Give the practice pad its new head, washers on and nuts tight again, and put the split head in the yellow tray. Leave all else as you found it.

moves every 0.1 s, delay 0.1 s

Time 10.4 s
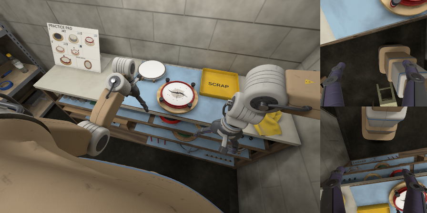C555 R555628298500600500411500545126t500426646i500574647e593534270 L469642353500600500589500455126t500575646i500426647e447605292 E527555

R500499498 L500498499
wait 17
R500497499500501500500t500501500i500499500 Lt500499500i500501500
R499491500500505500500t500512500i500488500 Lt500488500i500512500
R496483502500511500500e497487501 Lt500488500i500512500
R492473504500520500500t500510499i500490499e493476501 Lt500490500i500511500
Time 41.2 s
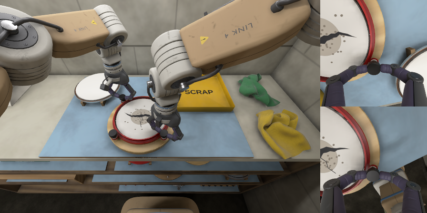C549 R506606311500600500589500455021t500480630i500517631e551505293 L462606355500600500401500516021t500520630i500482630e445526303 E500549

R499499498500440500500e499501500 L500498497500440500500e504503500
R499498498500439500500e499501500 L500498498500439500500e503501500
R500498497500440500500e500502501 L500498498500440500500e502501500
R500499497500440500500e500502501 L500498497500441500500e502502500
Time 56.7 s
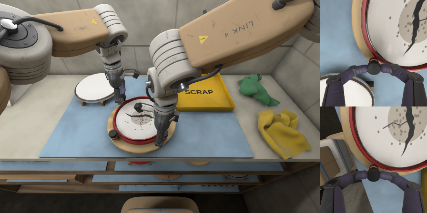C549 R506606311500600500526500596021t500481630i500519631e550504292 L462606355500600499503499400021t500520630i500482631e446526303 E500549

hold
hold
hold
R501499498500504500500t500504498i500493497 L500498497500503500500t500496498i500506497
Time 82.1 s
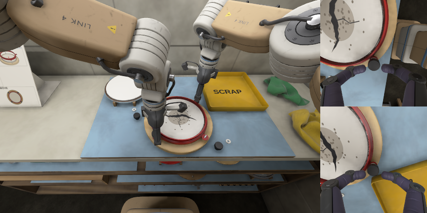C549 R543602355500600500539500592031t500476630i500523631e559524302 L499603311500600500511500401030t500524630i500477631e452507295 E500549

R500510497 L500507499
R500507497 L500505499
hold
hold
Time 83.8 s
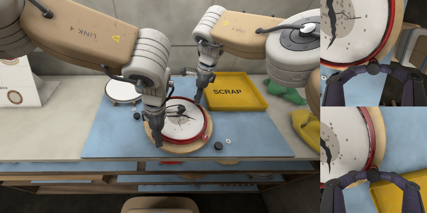C549 R543607355500600500529500596019t500481629i500517630e559527303 L499606311500600500522500402021t500519630i500481631e452510297 E500549

R501497497500479500500 L499499499501479500500
R500497497500473500500 L499499499501473500500
R500497497500466500500 L499499499500466500500
R500497497500458500500 L499499499500458500500
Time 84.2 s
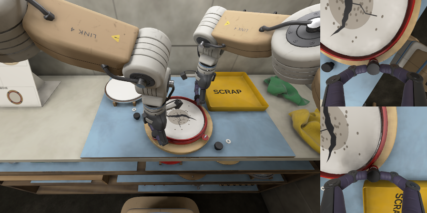C549 R542607354500600500496500600019t500482629i500517630e561525303 L499606311500600500553500415021t500519630i500481631e451512297 E500549

R500497497501449500500 L499499499501449500500
R500497497501444500500e500498499 L499499498501444500500
R500497498500442500500e496503500 L499499498500442500500e499507503
R500497498500441500500e496505501 L499499498500441500500
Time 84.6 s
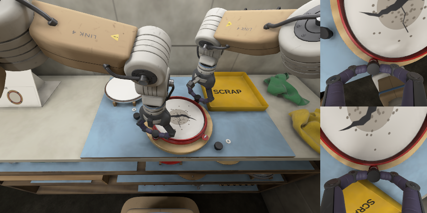C549 R542607354500600500428500569019t500482629i500518630e562522302 L499606311500600500597500475021t500519630i500481631e450516299 E500549

R500497498500441500500 L499499498500441500500e501501500
R500498498500441500500e497502500 L499499497500441500500e500499500
R499498497501440500500e497504501 L500499497500440500500e501500499
R499498497501440500500e497505501 L500500497500440500500e502500499
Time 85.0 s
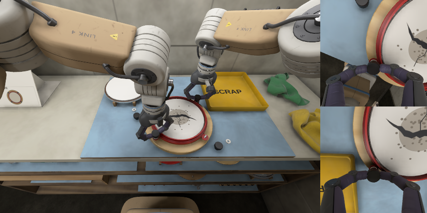C549 R543607354500600500401500490019t500482629i500518630e562522302 L498606311500600500581500558021t500519630i500481631e449516300 E500549

R499498497500440500500 L500500497500440500500
R499498497500441500500e496502500 L500499497500442500500e502502500
R499498497500440500500e496504500 L501500497499440500500e503499499
R499498497500441500500e496504500 L501500497499441500500e503499499
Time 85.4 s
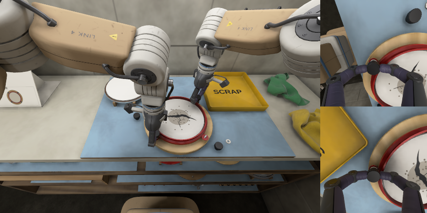C549 R543607354500600500445500416019t500482629i500517630e563522302 L498606311500600500506500600021t500519630i500481631e449517300 E500549

R499498497500442500500e496503500 L501500498500442500500e502501500
R499498497500440500500e496504500 L501500498500440500500e502503501
R499498496500441500500e496503500 L501500498500441500500e502502500
R499498496500440500500e497502500 L501500498500441500500
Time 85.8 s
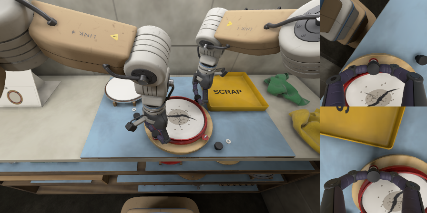C549 R543607354500600500529500404019t500482629i500517630e562522302 L498606311500600500427500568021t500519630i500481631e450516299 E500549

R499498496500441500500e497502500 L501500498500442499500e501503501
R499498496500440500500e497503500 L501500499500440499500e500502501
R500498496500441500500e496504500 L501500499500441499500e501501500
R500498496500440500500i500463468e496503500 L501500499500440500500e502503500
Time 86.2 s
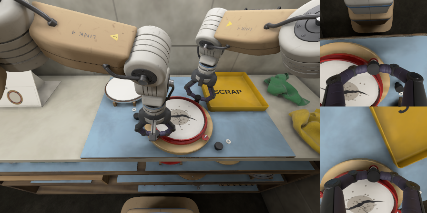C549 R543607354500600500587500451019t500482629i500518630e563522302 L499606311500600500400500500021t500519630i500481631e450516299 E500549

R500498496500441500500e498499499 L501500499500441500500e501502501
R500498496500446500500 L500500499500446499500
R500498496500466500500 L500500499500466499500
R500498497500488500500 L500500499500487500500
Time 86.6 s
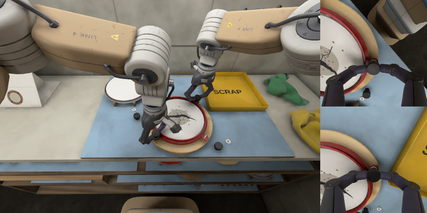C549 R543607355500600500592500540019t500482629i500518630e563521302 L499606311500600500440500420021t500519630i500481631e449518300 E500549

hold
hold
R501498497500502500500t500520488i500469478 L500500499500503499500t500480486i500531477
R501498497500504500500t500507496i500487494 L500500499500504499500t500492496i500513494
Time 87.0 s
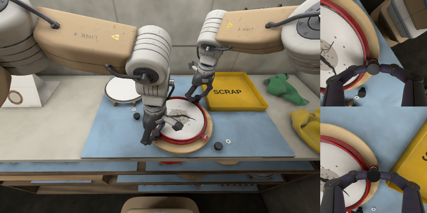C549 R543607355500600500590500544019t500482629i500518630e563520302 L499606311500600500444500417021t500519630i500481631e450518300 E500549

R500498497500505500500t500499500i500500501 L500500499500505500500t500501500i500499500
R500499497500505500500t500497499i500502500 L500500499500505500500t500503500i500497500
R500500497500506500500t500496499i500504499 L500500499500506500500t500505500i500495500
R500499497500509500500t500496499i500505499 L500500499500509500500t500505500i500495500
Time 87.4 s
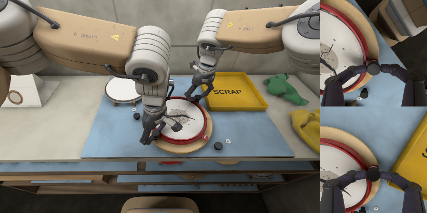C549 R543607355500600500592500538025t500479630i500520631e563520302 L499606311500600500439500421025t500521630i500479631e449518300 E500549

R500499498500519500500t500497501 L500499499500519500500t500503500i500498500e501495498
R500499498500530500500t500499501i500502500 L500498499500530500500t500501500
R500499497500543500500 L499498499501543500500t500499500
R500498497500553500500t500501500 L500498498500553499500e503489495
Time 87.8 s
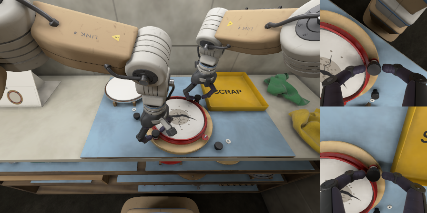C549 R543606354500600500600500505032t500475630i500524630e563522302 L499606311500600500416500446032t500525630i500476631e450516299 E500549

R500498497500558500500i500499500 L500499498500558500500
R500499497499558500500e491509500 L499499499500558500500
R500499497499557499500e491504501 L499498499500558500500
R499499497500557499500e494503500 L499498498500558500500
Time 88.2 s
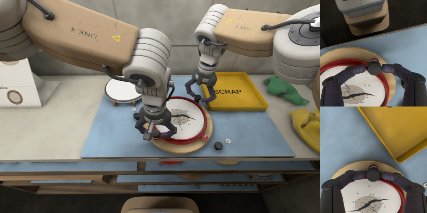C549 R543606354500600500569500428030t500476630i500523630e561526303 L499606311500600500404500528031t500524630i500476631e451511297 E500549

R500499496500558500500e499503500 L499499499500558500500
R500499497500559500500e498502501 L499499499500558500500
R500499497500558500500e496503500 L499499499500558500500e503495496
R500499497500559500500e497504500 L499498498500559500500
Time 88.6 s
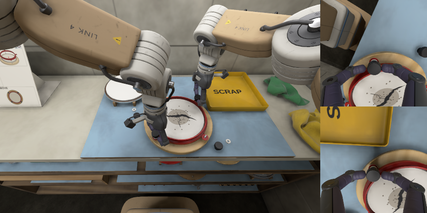C549 R542606354500600500490500401030t500476630i500523630e561526303 L499606311500600500459500591031t500524630i500476631e454506294 E500549

R500499498500558500500e497502500 L499498499500558500500e500500500
R500498498500558500500e496501500 L499499499500558500500e498504503
R500498497500558500500e496502500 L499499499500558500500e498504502
R500499497500558500500e496505500 L499499499500558500500
